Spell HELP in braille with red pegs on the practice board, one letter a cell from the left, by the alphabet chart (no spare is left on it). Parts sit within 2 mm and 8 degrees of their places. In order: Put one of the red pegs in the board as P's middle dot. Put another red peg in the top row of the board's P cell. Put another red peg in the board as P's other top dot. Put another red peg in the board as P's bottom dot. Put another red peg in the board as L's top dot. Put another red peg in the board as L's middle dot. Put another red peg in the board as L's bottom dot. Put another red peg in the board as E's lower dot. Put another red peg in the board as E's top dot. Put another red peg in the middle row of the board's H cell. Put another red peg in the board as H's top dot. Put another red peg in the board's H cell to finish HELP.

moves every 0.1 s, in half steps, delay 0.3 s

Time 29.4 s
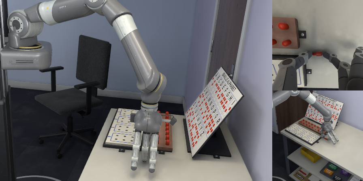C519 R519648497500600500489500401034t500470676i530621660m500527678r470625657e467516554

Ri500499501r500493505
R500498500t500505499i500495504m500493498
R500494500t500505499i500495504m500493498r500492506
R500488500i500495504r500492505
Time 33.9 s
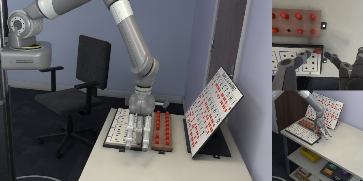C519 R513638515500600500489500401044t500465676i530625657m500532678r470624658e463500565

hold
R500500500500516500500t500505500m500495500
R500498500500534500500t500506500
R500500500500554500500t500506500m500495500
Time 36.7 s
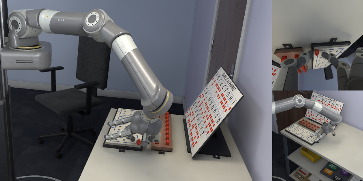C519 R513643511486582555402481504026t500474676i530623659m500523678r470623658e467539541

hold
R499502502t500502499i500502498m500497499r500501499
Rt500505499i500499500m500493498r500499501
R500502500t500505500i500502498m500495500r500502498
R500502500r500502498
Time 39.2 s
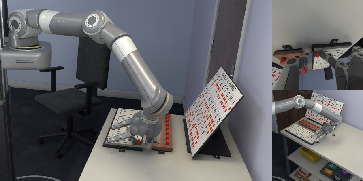C519 R513643511486582555402481504011t500482675i530614666m500516678r470612668e467540541

R500482500
R500490500
hold
hold
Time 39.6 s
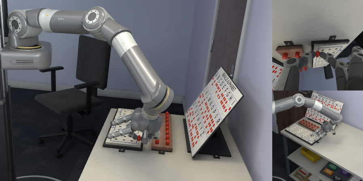C519 R513639511486582555402481504011t500482675i530614666m500516678r470612668e467536542

R498498504497500501500
R497496505493500501500
R496494507488500501500
R495496509483500503500
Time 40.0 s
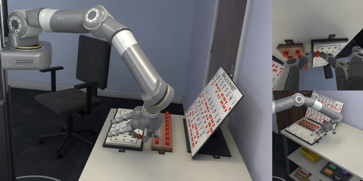C519 R513638511486583555402481504011t500482675i530614666m500516678r470612668e467535542

R494498512476500503500
R492496516471500503500i500501499m500494498r500503498
R491496518467500503500t500504499i500499500m500493498r500502498
R488496519464500504500t500505498i500498501m500492497r500500499
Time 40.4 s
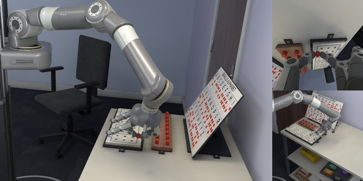C519 R512637513485588546402480506011t500482675i530614666m500516678r470612668e470527552

R488498519463500506500t500506498i500494504m500490497r500497502
R490500520463502506500t500507498i500492505m500489496r500492505
R490502520466502505500i500492505m500488496r500492505
R488502519466500505500i500493504r500492505
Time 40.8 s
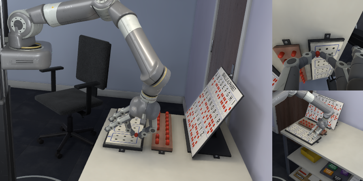C519 R510637516484595526403481511011t500482676i530613667m500516678r470612667e473520567

R489502517464500504500t500507497i500493503r500494504
R490502520463500506500i500494503r500494503
R490504520463500506500i500495502r500497501
R490504520464500504500i500495502
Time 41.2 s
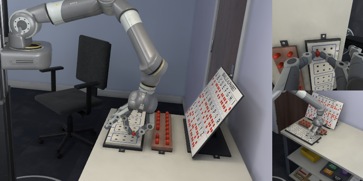C519 R507637520481598497403481518010t500482676i530603672m500515678r470604672e473518594

R490504520464500504500r500498501
R488504519464500504500r500496502
R488506519466500505500
R489504517465502507500t500506498m500490496
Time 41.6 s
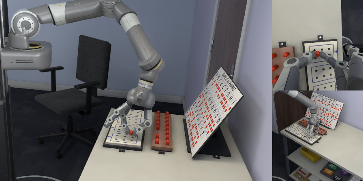C519 R505638523478593470404484523010t500482675i530596675m500515678r470600674e471526617

R491504518463502506500t500507497m500489495r500498500
R491506518464500504500
R489506517469500504500r500499500
R491506513471500503500
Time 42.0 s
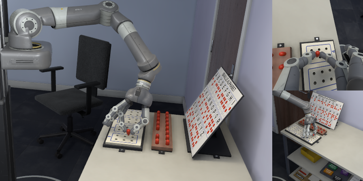C519 R502638527474581447405488528010t500482675i530595676m500515678r470596676e465541636

R493506510479500503500
R496508507483500503500t500504499m500492497
R496508503490500502500t500502499i500503499m500495498r500504498
R497508501495500502500i500507497r500508497
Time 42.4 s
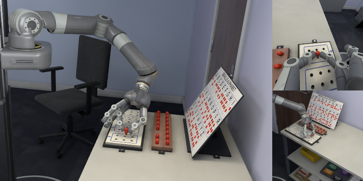C519 R500639529473567431405492530010t500482675i530595676m500515678r470594676e459554645

R499504502t500503499i500509496r500509496
Ri500508496r500508496
R500500500
hold
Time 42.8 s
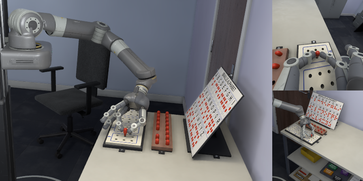C519 R499641530472560426405493531011t500481675i530599674m500516678r470600674e455562648

hold
R500502500i500502499r500502499
R500504500
R500506500
R500506500
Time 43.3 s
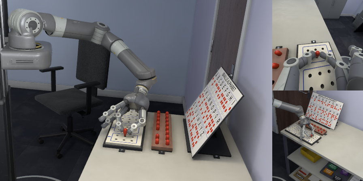C519 R500641530472561426405493531011t500481676i530605671m500516678r470605671e455562648

R500506500
R500506500e495518502
R499506502498500499500e492528503
R499504502497500501500e492524503
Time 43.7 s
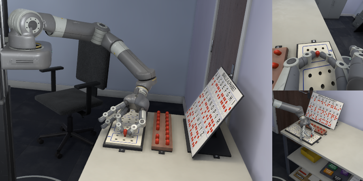C519 R500642531472561426405493531011t500481676i530607670m500516678r470607670e455563648

R500504500497500501500
R500504500497500501500
hold
hold
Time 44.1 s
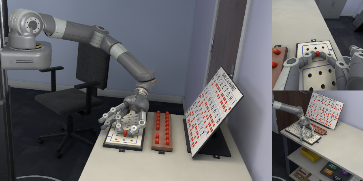C519 R500643531471560425405493531011t500481676i530607670m500516678r470607670e454567648

hold
Rt500502499m500498499
Rt500500499m500499500
Rt500498500m500501500
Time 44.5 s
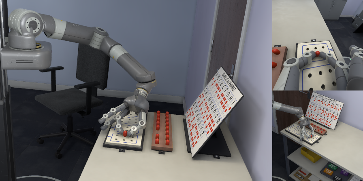C519 R500643531471559424405493531011t500481676i530607670m500516678r470607670e453569648

Rt500497500m500503500
Rt500496500m500504499
Rt500496500m500504500
Ri500508495m500504500r500508495
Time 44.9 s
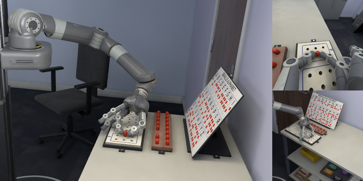C519 R500643531471559424405493531013t500480675i530607670m500517678r470607670e453569648

Ri500512491r500512491
Ri500512491r500512490
R500498500i500505496r500509492
R500494500i500504497r500507494
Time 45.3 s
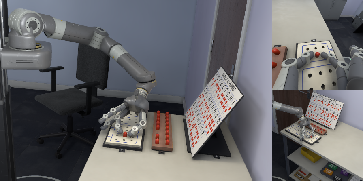C519 R500643531471559424405493531022t500476675i530612667m500521678r470612667e453569648

R500486500i500505496r500504497
R500476500i500505496r500503498
R500468500i500505495
R501466498504502497500
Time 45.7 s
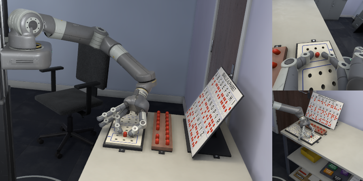C519 R500643531471559424405493531023t500476675i530619662m500522678r470623658e453568649

R504468497508506493500
R510476494514512489500
R519482489522516484500
R531488487523518481500
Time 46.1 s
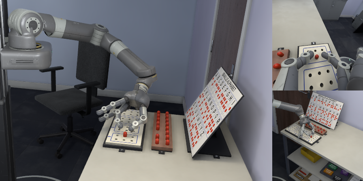C519 R500637531472560425405494531023t500476675i530623658m500522678r470625657e454564649

R542492483526518480500
R553494480526518480500
R559496476526518480500
R562500475526518480500
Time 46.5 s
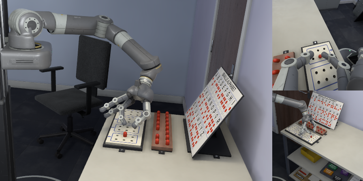C519 R504633529471573438409500541023t500476675i530625657m500522678r470625657e461552642

R564500476526518480500
R564500476526518480500
R562502475526518480500
R559502476525518477500
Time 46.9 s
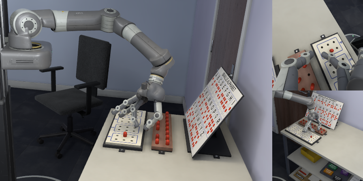C519 R519632524477589461417503556023t500476675i530625657m500522678r470625657e473540619

R559502476525518477500
R550506481524516479500
R540508482523516481500
R530512490519512485500
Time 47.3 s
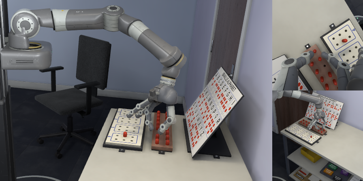C519 R533633520487597481427503568023t500476675i530625657m500522678r470625657e477537599

R516516495513508488500
R504524500506504492500
R500530500
R500530500501500498500
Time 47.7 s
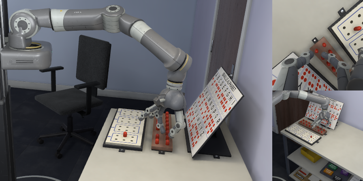C519 R541635517498600498435500576023t500476675i530625657m500522678r470625657e478537586

R500524500
R500514500
hold
R499500502
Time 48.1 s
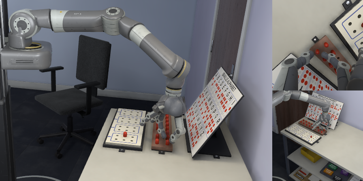C519 R542641516500600500436500577023t500476675i530625657m500522678r470625657e478540585

hold
hold
R500500500t500504500m500496500
R500502500
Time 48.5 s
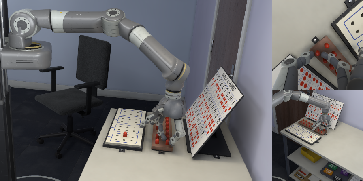C519 R542642517500600500436500577023t500476675i530625657m500522678r470625657e478540585

Rm500496500
R500502500t500504500m500496500
Rt500504500m500496500
Rt500504500m500496500
R498490499t500501500m500498499
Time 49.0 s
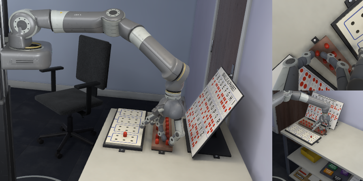C519 R542642517500600500436500577016t500479675i530625657m500519678r470625657e478540585

R498480499t500504498i500496503m500491496r500497502
R497470501t500508496i500493506m500485493r500493506
R495464502499502502500t500510496i500492506m500483493r500493506
R484462501499510502500t500510496i500492506r500492506
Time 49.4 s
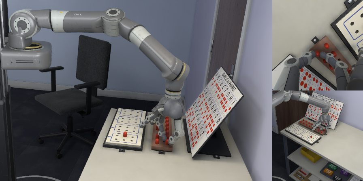C519 R541640516501600500436500577012t500481676i530624657m500516678r470624657e478539586

R470468502502518501500i500492506r500492506
R447482507502520501500t500510496i500492505m500485494r500492506
R429494507500520500500i500492505r500492505
R418500507500522500500i500492505r500492505e492476547
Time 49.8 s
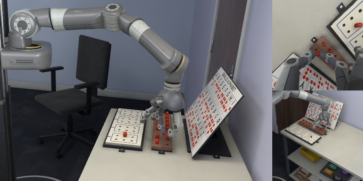C519 R538633517500600500442500582010t500482675i530614665m500515677r470615665e477533589

R412500509499522502500i500493504r500492505
R415500508499522502500i500493504r500492505
R425504507501522503500i500493504r500493504
R442518504501520503500
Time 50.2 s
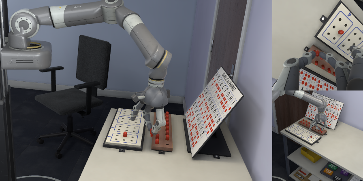C519 R520632519501600500456501590010t500482675i530605671m500515677r470605671e475527599

R462532503502518501500i500495503
R481530502500512500500i500495502r500498501
R491518500
R497508501
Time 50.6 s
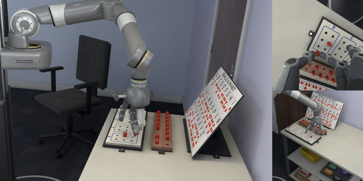C519 R507636520501600500471500596010t500482675i530598675m500515677r470599675e474526604

hold
hold
hold
R500500500
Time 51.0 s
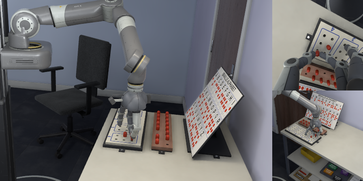C519 R506638520500600500473500596010t500482675i530594676m500515677r470598676e475527604

R500504500
R500506500
R500508500
R500510500
R500510500
R500510500
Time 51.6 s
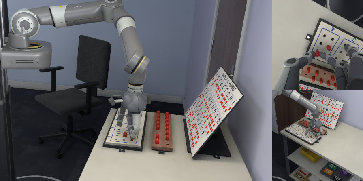C519 R506639520500600500473500596010t500482675i530594676m500515677r470598676e475528604

R500510500
R500508500t500505498m500493497
R500506500t500499500m500499500
Rt500498500m500501500
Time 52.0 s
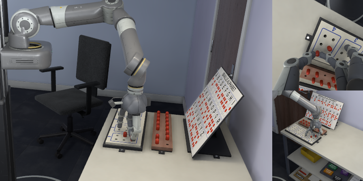C519 R506642520500600500473500596010t500482675i530594676m500515677r470598676e475529603

Rt500497500m500502500
Rt500496500m500504500
Ri500502499r500502499
Ri500507497m500503500r500506497
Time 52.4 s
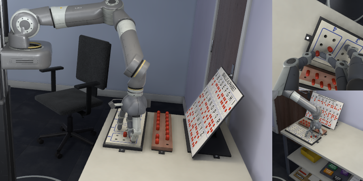C519 R506643520500600500473500596014t500480675i530594676m500517677r470598676e475530603

R500496500t500498500i500515492m500503500r500515491
R500488500i500521488r500519487
R500476500i500517489r500518487
R502468501i500512492m500501501r500513490
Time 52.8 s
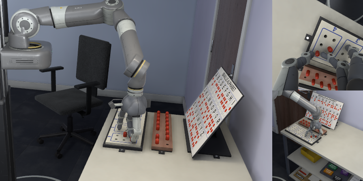C519 R506642520500600500473500596020t500477675i530601673m500520677r470604672e475530603

R511468501500494500500i500509493r500508494
R523474498500484500500i500507495
R541484494501476503500i500505496r500502498
R562494493501472503500
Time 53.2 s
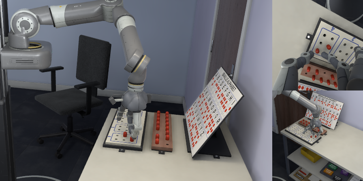C519 R507636520501600500471500596023t500476675i530619661m500522678r470623659e474526604

R575500493500472500500
R575500493501474498500i500502498
R564504494501474498500
R547512495498474499500
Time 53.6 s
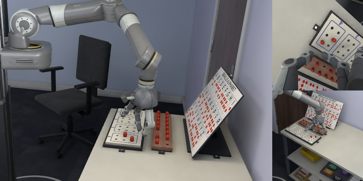C519 R520634519499600500452500588023t500476675i530622659m500522678r470624657e476527598

R529522497498480499500
R513530500501490498500
R504530500
R500522500
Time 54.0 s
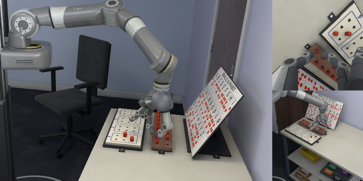C519 R531637518499600500437499578023t500476675i530622659m500522678r470625657e477532592

R500512500
hold
hold
hold
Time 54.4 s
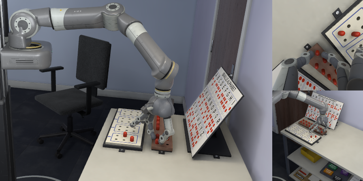C519 R531642517499600500436499577023t500476675i530622659m500522678r470625657e478535591

hold
R499500502t500504501m500494500
R499502502
Rm500494500
R500502500t500505500m500494500
Rt500506500m500494500
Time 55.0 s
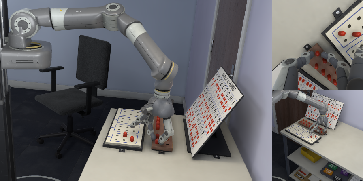C519 R531642518500600500436500577017t500478676i530622659m500519678r470625657e478535591

R500500500t500502499m500498499
R500492500t500505498i500501499m500491496r500497502
R500482500t500509496i500497502m500485493r500493506
R499468502t500512495i500493506m500481492r500493506
R495462502i500492506m500482492r500492506
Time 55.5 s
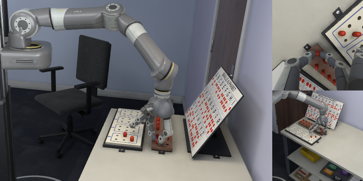C519 R531642518500600500436500577012t500481677i530622659m500516679r470624657e478534591

R483464507i500494504r500492506
R469470511i500495503r500492506
R450482519i500493504r500492505e488470541
R434492529i500492505r500492505
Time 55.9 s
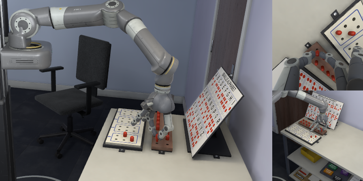C519 R530635518500600500436500577010t500482676i530613667m500514678r470616664e476529593

R426500532i500492505r500492505
R426504530i500493504r500492505
R443518523r500491504
R465532516
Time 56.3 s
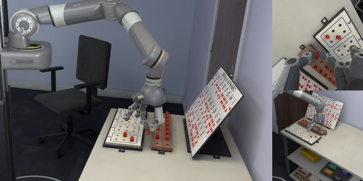C519 R518632523500600500436500577010t500482676i530605672m500514678r470606670e473521603

R482530509i500498501r500496502
R492518503i500498501r500498501
R497508501
hold
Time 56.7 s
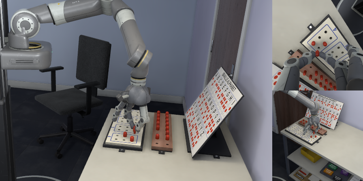C519 R507637528500600500436500577010t500482676i530600675m500514678r470596675e472520607

hold
hold
hold
R500504500
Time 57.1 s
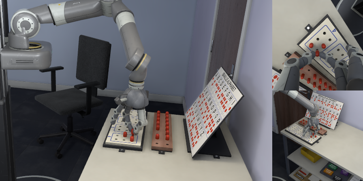C519 R506638528500600500436500577010t500482676i530598675m500514678r470595676e472521607

R501508498
R501508498
R500508500
R499510502
R500510500
